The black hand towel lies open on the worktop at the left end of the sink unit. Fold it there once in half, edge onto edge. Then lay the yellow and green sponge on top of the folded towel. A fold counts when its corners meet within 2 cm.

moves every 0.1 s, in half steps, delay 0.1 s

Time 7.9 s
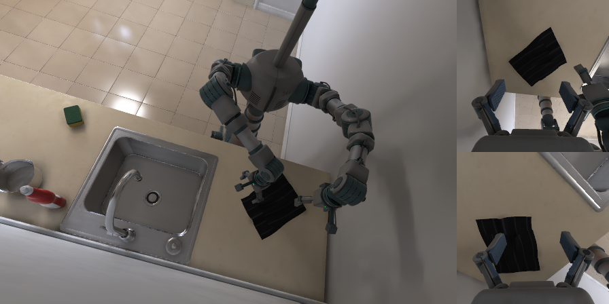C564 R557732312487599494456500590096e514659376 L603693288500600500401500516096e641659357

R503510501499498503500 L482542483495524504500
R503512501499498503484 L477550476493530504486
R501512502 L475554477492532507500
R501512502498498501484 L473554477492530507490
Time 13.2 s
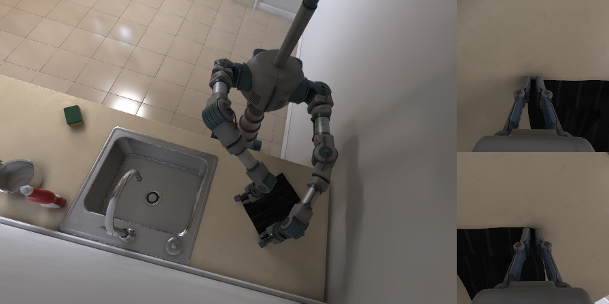C564 R561765309483598490452500588004e518678366 L581764266477597488455500589002e633702342

R503504495501500502495 L496504512
R503504495 L496504512
hold
hold
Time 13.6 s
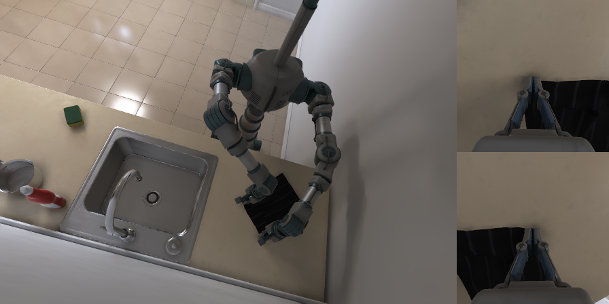C564 R561765307482598491452500588002e519679365 L580764268477597488455500589001e635701342

hold
hold
hold
R494482500496494499500 L505482509497492499500
R487454500491486499500 L513456513493484498500
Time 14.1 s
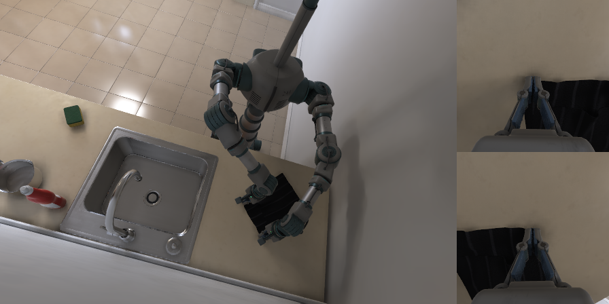C564 R561765307482598490452500588002e518678366 L580764268477597488454500589001e637700342

R481422500487478498500 L518424517489478497500
R478402503485472499500 L521404525487472498500e540422514
R475396502483470499500 L523398524486470496500e533420523
R476398497484470501500 L521400520486470496500e523428526
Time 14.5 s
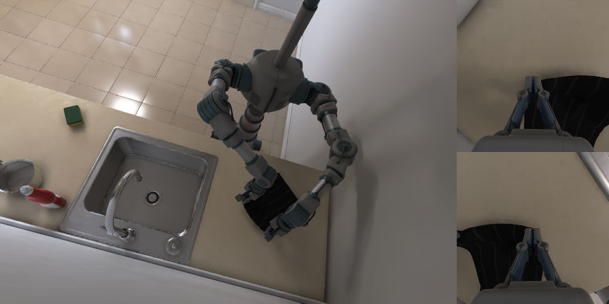C564 R558751306486597479439508579002e511669371 L584750271481595477441508580001e646687344

R480400490484470501500 L522400516487470498500e517434526
R484400484484472503500 L523400513485470501500e513438527
R487402479484474508500 L523404511485472505500e516446528
R491404473480474511500 L520406510484472509500e518452530
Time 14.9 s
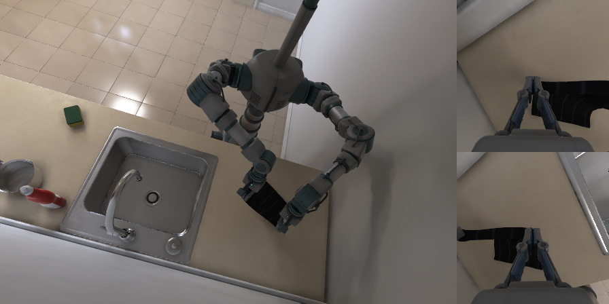C564 R553726303491592463421516559002e502658381 L589726274489591461423517561001e653667353

R496410470479476513500 L521408506483474512500e520460527
R499408465480476515500 L520408504483474512500e518462530
R501408464480474515500 L522410503483474512500e512462530
R500406462479474513500 L522408503481474513500e509464528
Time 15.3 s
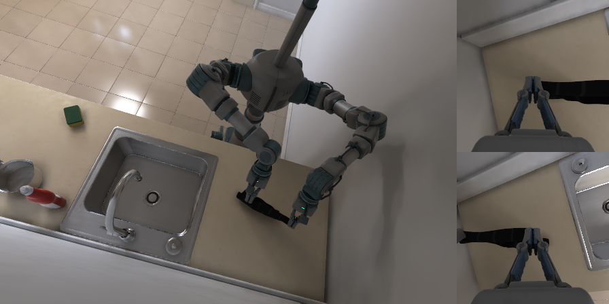C564 R552706296490585448410515541002e503653384 L594706275490584447411516542001e658657360

R499408466479476513500 L518408503481476513500e502468527
R498406467477478514500 L514406498481476513500e496470525
R498404469475484513500 L512404492478484509500e497476522
R500398468472494509500 L511398488473494509500e503478522
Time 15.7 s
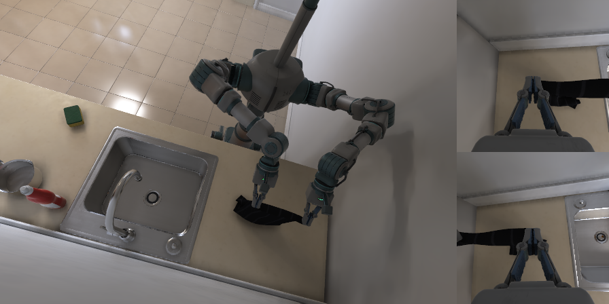C564 R552685287493575434403510522002e506650386 L598685275493575434403511524001e660649367

R501398472469500508500 L509398482469500508500e504484518
R500396475466504507500 L508396479466502507500e502488514
R501396477465506508500 L504396475466504507500e499490509
R499398477466504507500 L504398473466504505500e496492506
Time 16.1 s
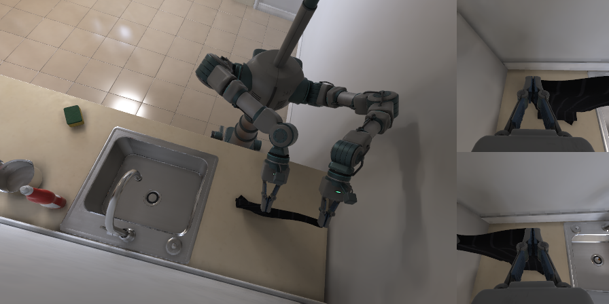C564 R553663281489557419402509520002e512645389 L599663271488557419403510521001e661645372

R498410480470504506500 L503410478470502504500e492496503
R497428484474504504500 L501428483476502504500e491500499
R496444489480504504500 L500444487482502504500e493500498
R498462494488502502500 L502462493488502502500e492502496
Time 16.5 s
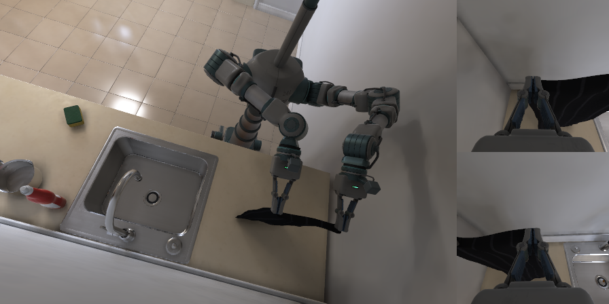C564 R554645276485539409402509520002e517643390 L600645266485540410403510521001e660644373

R497482499 L501480497494500500500
R496494501498502501500
hold
hold
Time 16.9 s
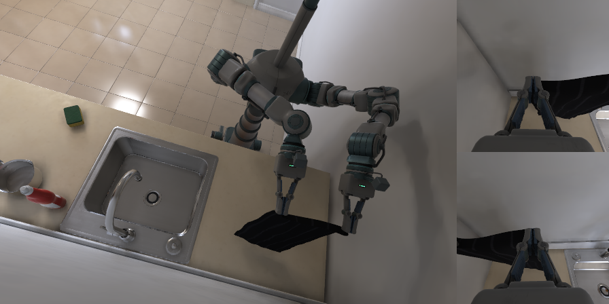C564 R554642275484536408402508520002e519643390 L600642265484536408403510521001e660644373

hold
hold
hold
hold
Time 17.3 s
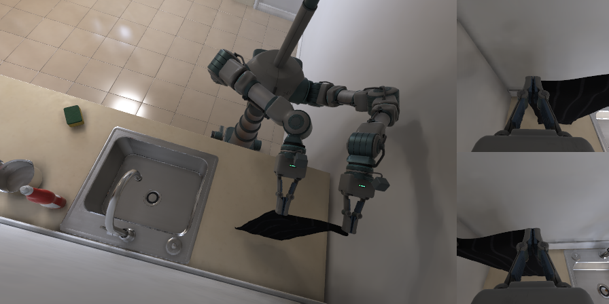C564 R554642275484536408402508520002e519643390 L600642265484536408403510521001e660644373

hold
hold
hold
hold
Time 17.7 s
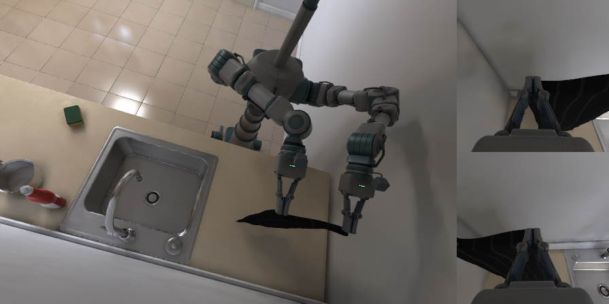C564 R554642275484536408402508520002e519643390 L600642265484536408403510521001e660644373

hold
hold
hold
R499514522502500499500 L505514522501500497500e518506496
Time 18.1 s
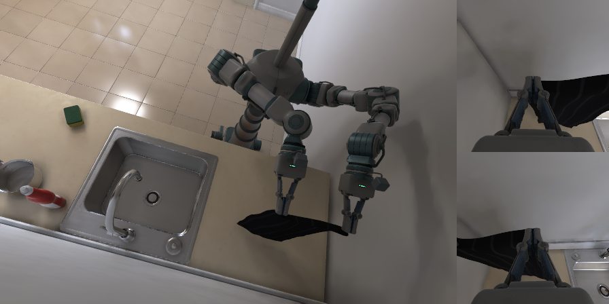C564 R554642275484536408402508520002e519643390 L600642265484536408403510521001e660644373

R504528543508500497500 L510528543506500498500e539510502
R512536568513500496500 L516536566511500496500e546506510
R515542584520498496500 L518540580519498494500e547510510
R513548584523498494500 L519548582523496492500
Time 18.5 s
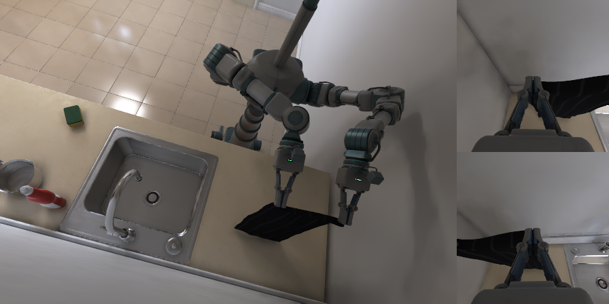C564 R556647283485540410402509520002e514640395 L602647273484540410403511522001e667645375

R511556577527498491500 L516556575527496491500
R509564566530496490500e474502511 L513562565530494490500
R508566563532494489500 L512566561532494487500
R508566563534496489500 L512568561533494485500
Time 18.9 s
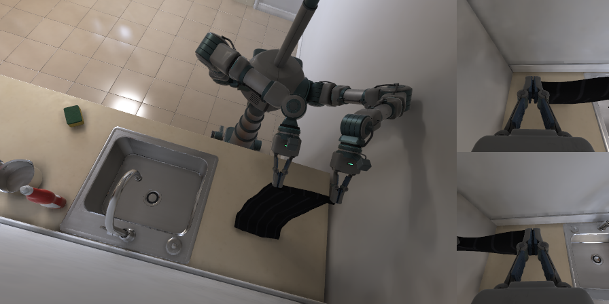C564 R560660301491558419402511518002e506638401 L606660291490558419403512521001e676645379

R509568565534496487500 L513568563534494487500e501498502
R509570566532494487500 L513570565534494487500e504508492
R509568566532494489500 L513568565534494487500e506518481
R509568565534496489500 L516570562534492487500
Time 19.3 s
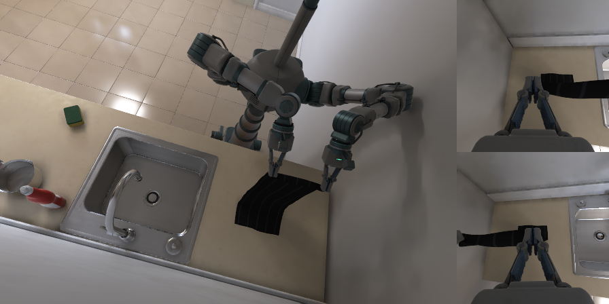C564 R562675314500575434403515517002e499641400 L608675304499576435403516520001e677647379

R514570561534496489500 L519570559534492487500
R516570562534494489500 L522570560534494487500
R517570564534494489500e475522487 L523570562534494487500
R518570561533494491500 L525572561534494489500
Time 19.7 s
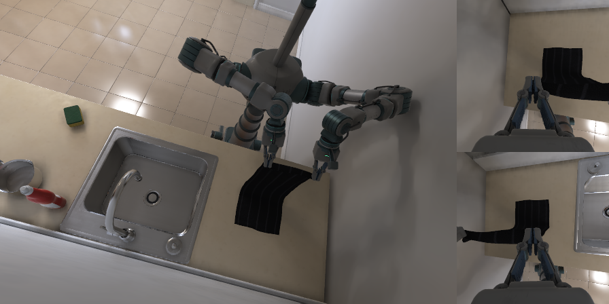C564 R564690328510588454403520517002e493645398 L610690318509588454404520519001e678648377

R519566559533494491500 L523568558532494489500
R519558553529496492500 L525562549528494491500e494508489
R518548541525498494500 L523550539523496492500
R514534531519498494500 L520534529517498494500
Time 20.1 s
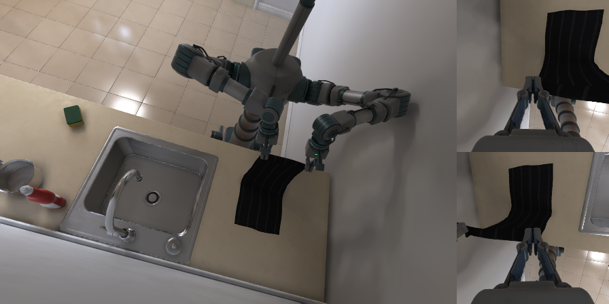C564 R567703340518595474404523517002e490650395 L613703330518595474405523520001e678650375

R511524522511498496500 L519524519513498496500
R509514510508498499500 L515514508508498497500
hold
R506502500 L514504498
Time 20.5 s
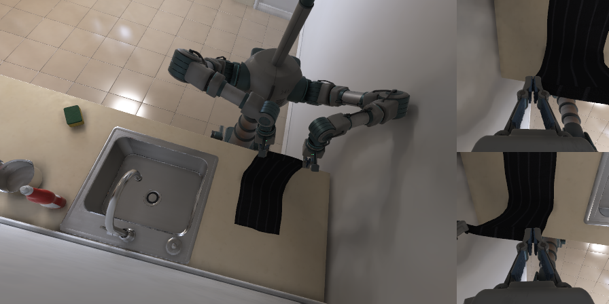C564 R568707344522596481405525517002e489652394 L614707334520596481405524521001e678651374

R506502500
R508502499501502502500
hold
hold
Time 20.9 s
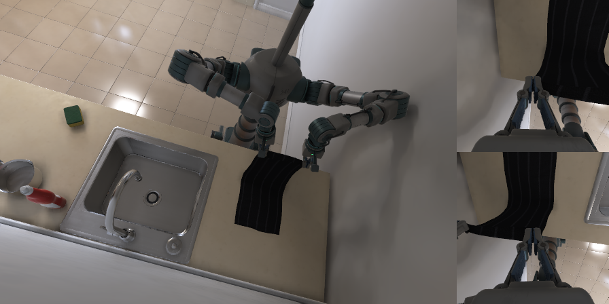C564 R568707344521596481405525518002e489652394 L614707334520596481405524521001e679651374

hold
hold
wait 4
R501512478502500506500e501504496 L507514477501500504500
R494526456501502510500e507510483 L499528454500500506500
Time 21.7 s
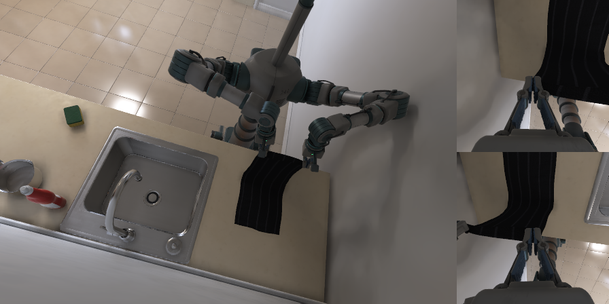C564 R568708344521596481405524518002e490652393 L614708334520596481405524521001e678652373

R486540433500502513500e512518473 L492540431499500511500
R479550418497502516500 L485550416498500513500
R478556415497502516500 L484558413496500514500
R477558419497502516500 L483558417494500515500e478538459
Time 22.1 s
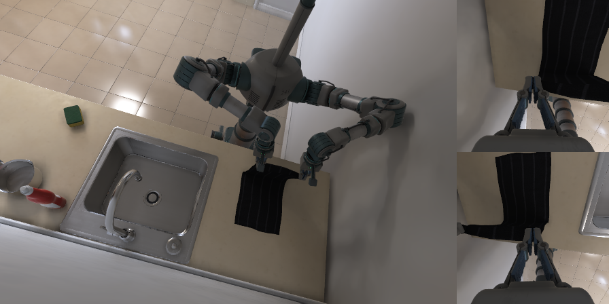C564 R564717328512597480403515518002e495656385 L610717318512597481403516521001e674659365

R503496503500500500500 L503498503500500500500
hold
hold
hold
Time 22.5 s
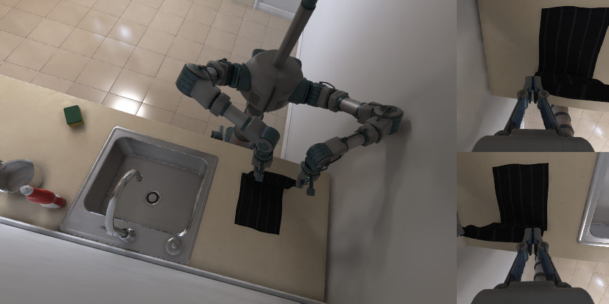C564 R564718326511597479403515517002e495656385 L609719316511598481403515521001e674659365

hold
hold
hold
hold
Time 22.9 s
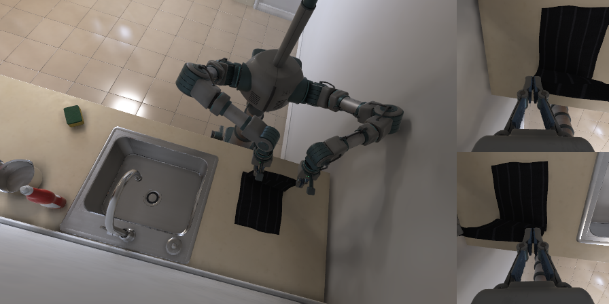C564 R564718326511597480403515518002e494657385 L609719316511598481403515521001e674659365

hold
hold
hold
hold
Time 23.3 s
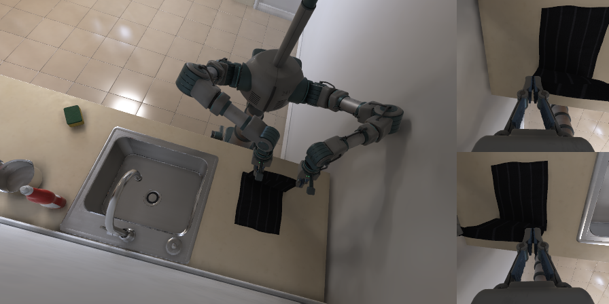C564 R564718326511597480403515518002e494657385 L609719316511598481403515521001e674659365

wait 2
Le491488505
Le480468517
Le473456526
Le467454528
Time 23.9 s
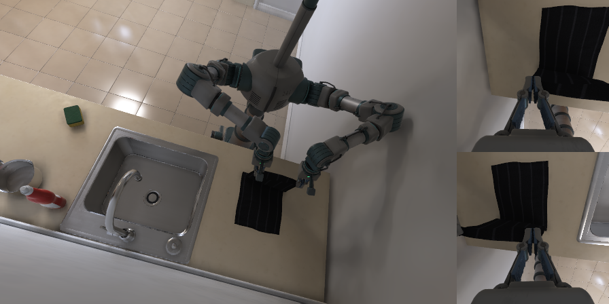C564 R564718326511597480403514518002e494657385 L610719316511598481403515521001e671652369

Le463456529
Le466464526
L501496502
hold
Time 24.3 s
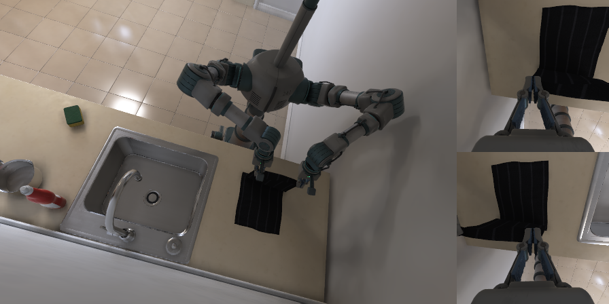C564 R564718326511597480403514518002e494657385 L610719316511598481403515521001e665645374

hold
hold
R494502494499500503514 L496500493498500501514
R485508482497500505500 L489506480497500503500e496518476
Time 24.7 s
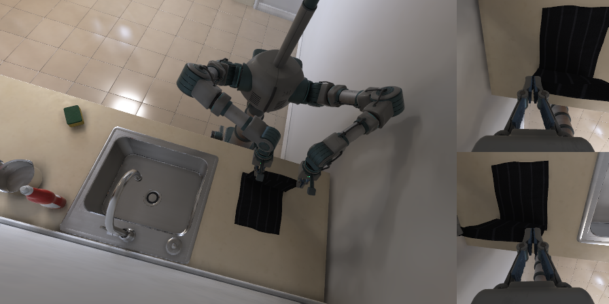C564 R564718326511597480403514518002e494657385 L610719316511598481403515521001e665645374

R481526462498500507495 L485524461496500508500e502542455
R482544445499500509500 L482544445495500510490e506564441
R483556436501500510500 L481556437496502512500e510582434
R484560434501502510500 L482562434496502512500e514592434
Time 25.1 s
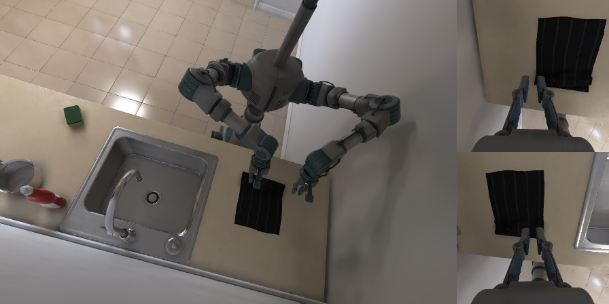C564 R560726316505598480402509518000e498663379 L606726306505597478403510521006e667657363

R487562437499500511500 L486562437496500512500e506588443
R486564439499500511500 L486564439494500515500e494570456
R486564439498500507500 L486564439
R486564437497500505500 L484566438496500506500
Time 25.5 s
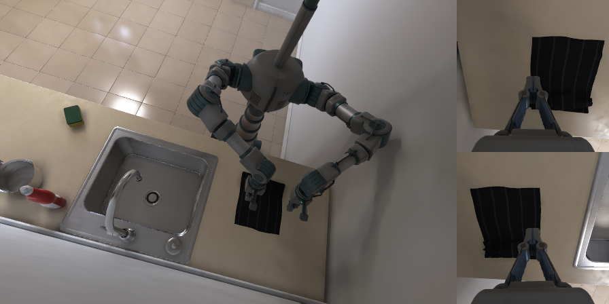C564 R557741302497598481402501519000e506672370 L604741291496597476402501521000e666673353

R484568438 L482568439497500503500
R483568442 L483566442
R487560456 L486556452
R492548469 L489544461e458544480
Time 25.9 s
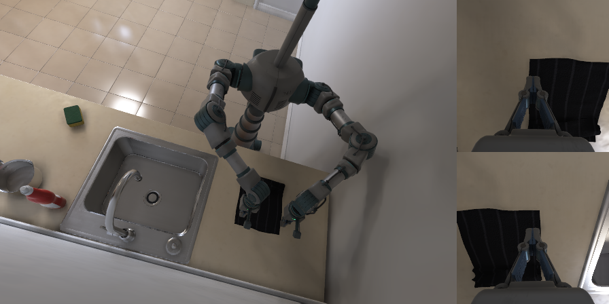C564 R554756288496598482402499519000e513686364 L601756278495597476402500520000e657685346

R494534481e523536488 L491530473e464530487
R497524491 L493520485
R497510499 L496508493
R499502504499500498514 L496502501500500500514
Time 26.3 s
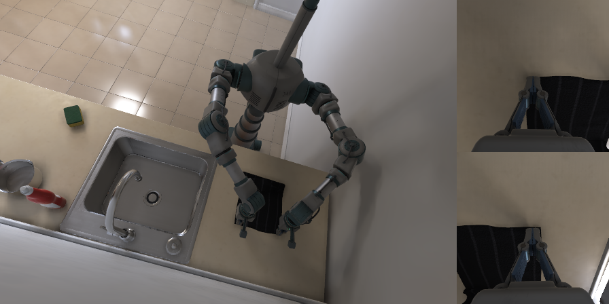C564 R553763284496598481402499518000e515690362 L600763272495597475402500520000e653688344

hold
hold
hold
R497496503500500500509 L503496503498500501509
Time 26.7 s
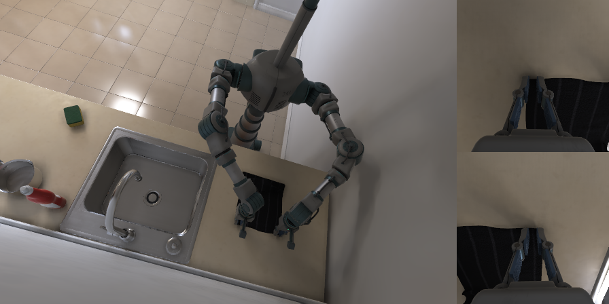C564 R553764284496598481402500518014e515691362 L599763272495597476402500521014e652689344

R489496504 L511496501
R481496506500500500508 L516496499500500500508
R480496509 L516496499
R482492508 L516492499
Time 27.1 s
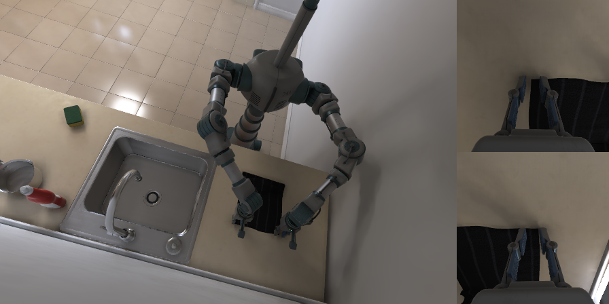C564 R551764284496598481402500518030e513690363 L601763271495597475402500521030e654689344

R487476506 L513474500
R491456505 L507454502
R496438506 L503438503
R496432506 L503432503
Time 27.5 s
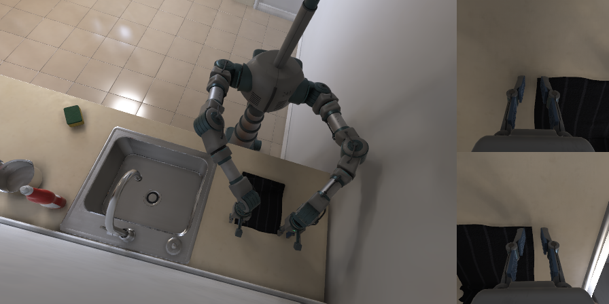C564 R548758285496598481402500518030e510686364 L604757270495597475402500521030e657686346

R495440504 L503440501e491480505
R497458503 L501458502e486484502
R497478503 L499476503e489496499
L499490503
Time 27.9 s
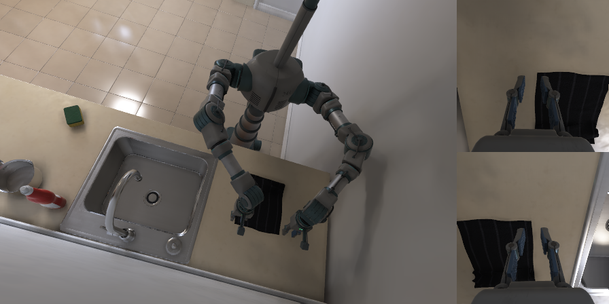C564 R548747285496598481402500518030e510682366 L605746270495597475402500521030e657681347

hold
hold
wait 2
L499494504
L500494506
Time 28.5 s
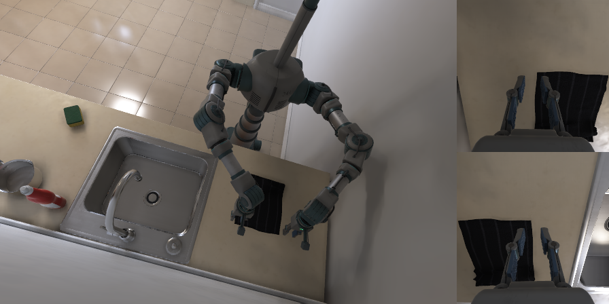C564 R548747285496598481402500518030e510682366 L605746270495597475402500521030e657682347

L498494507
hold
hold
R499496503
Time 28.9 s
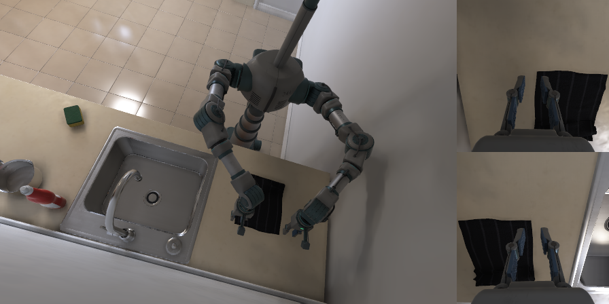C564 R548747285496598481402500518030e510682366 L605745271495597475402500521030e657681347

R501496502 L503498501
R505496503 L507496502 B500498500
R509498501 L509496501 B499495500
R511498501 L511496501 B499493500
R513496500 L513496500 B499491500
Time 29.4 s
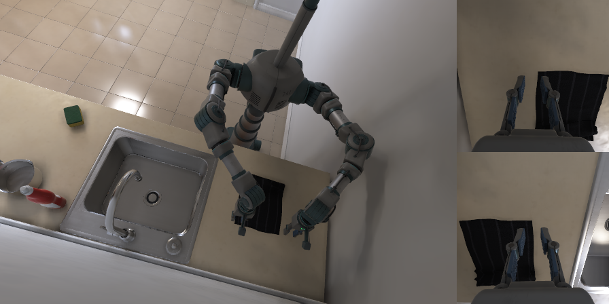C564 R548747285496598481402499518030e510682366 L606745271494597475402499521030e657681348

R516496499 L516496499 B499489500
R520498498 L520496498 B499487500
R524496496 L524496496 B499486500
R524496496498500501500 L526496496 B499486500
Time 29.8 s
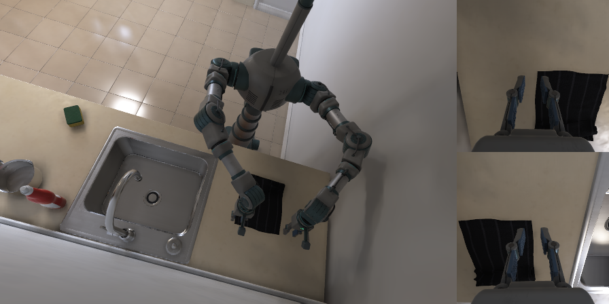C564 R548747285496598481402500519030e510684366 L605745271494597475402500521030e654682350

R528498497 L528496495 B498485500
R528498497 L530496494 B498485501
R527496498 L528496497 B499485501
R527496498 L526496496 B499485500
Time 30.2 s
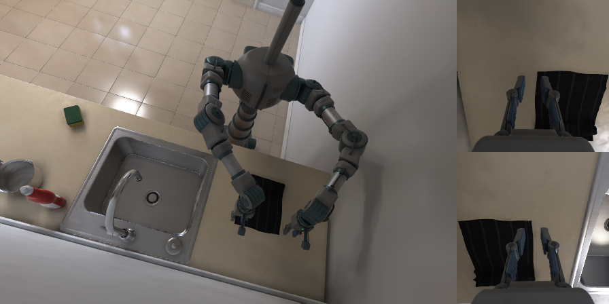C564 R548747285496598481402499518030e510686366 L606745271495597475402500520030e651683352

R524498496 L523498494e500504500 B499486500
R520498498 L520496498 B499488500
R521496499 L521494499 B499489500
R519496500 L519496500 B499490500
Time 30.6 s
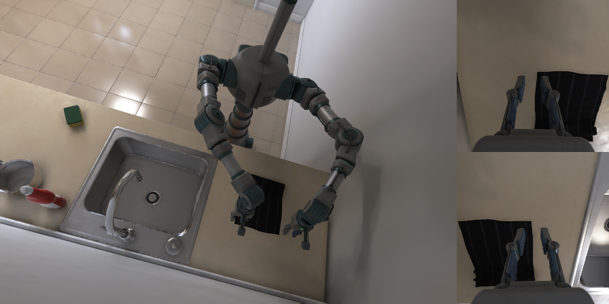C564 R548747285496598481402499518030e512688367 L605745271495597475402500520030e648683354

R515496501 L513498500 B499492500
R507498502 L506496500 B499495500
R503498503 L504496501 B499497500
hold
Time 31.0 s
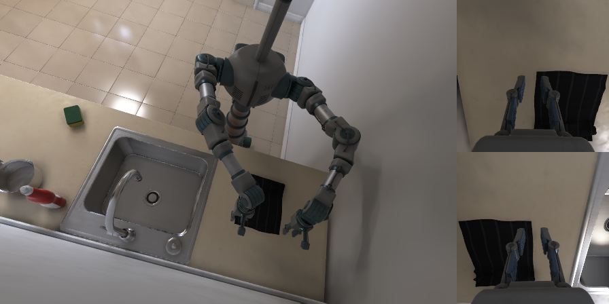C564 R548747285496598481402500518030e512690367 L605745271495597475402500520030e646684355

hold
hold
hold
hold
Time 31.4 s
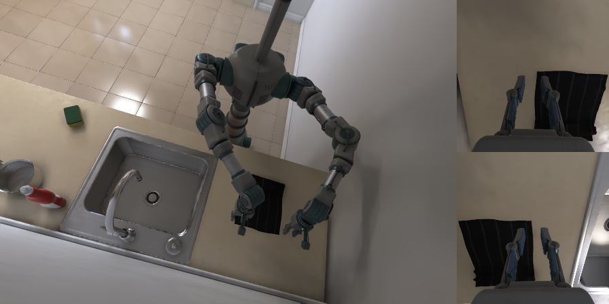C564 R548747285496598481402499518030e512690367 L605745271495597475402500520030e646684355

hold
R497514505498500501500 L492514507498500501500
R499532503496500499500 L486534509496500501500
R501542502496502499500 L486546509496500499500
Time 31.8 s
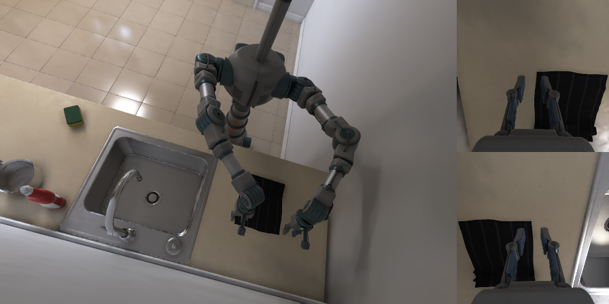C564 R548748285495598480402499518030e512690367 L604747271494597475402500520030e646684355

R500540500494502500500 L484546508496502499500
R499530503 L485534507496502501500
R497520505 L490522508496500501500
R499508504498500501500 L496508506
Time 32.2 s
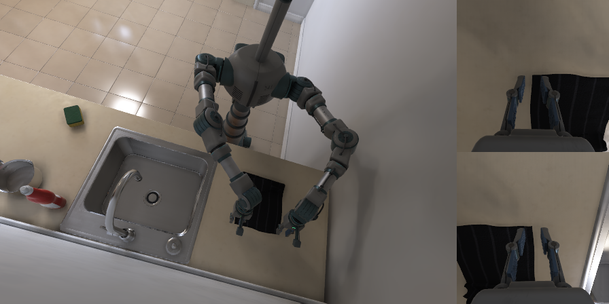C564 R548757284495597477402500519030e510694367 L601757272494596472402500521030e647688354

R499500504 L497500505
hold
hold
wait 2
R496496506
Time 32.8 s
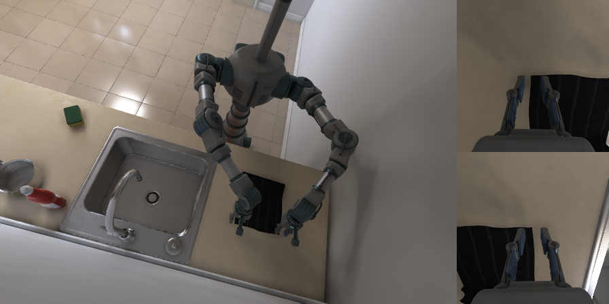C564 R548758284495597476402500519030e510694366 L601758272494596471402500521030e647689354

hold
hold
hold
R497498505 L499498503
R497502505 L501502502
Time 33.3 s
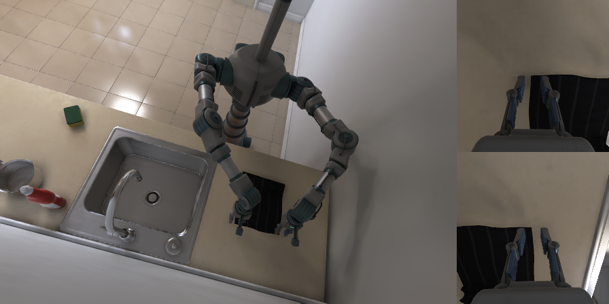C564 R548758284495597476402500519030e510694366 L601758272494596471402500521030e647689354

R499506504 L501506504
R499508504 L503508503
R499508504 L501508502e490508495
R499506504 L501506502e490506495
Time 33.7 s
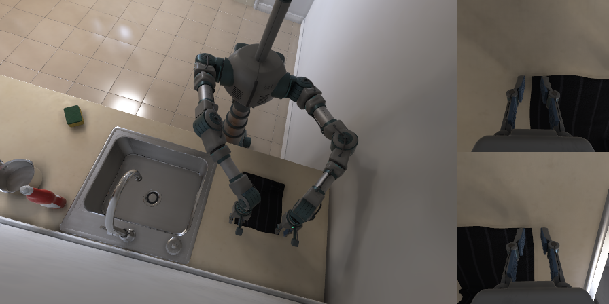C564 R548761284495597476402500519030e510695366 L602761272494596471402500521030e647689354

R497506505 L499504504
R497508505 L497506505
R497508505 L497508505
R497506505 L499506503
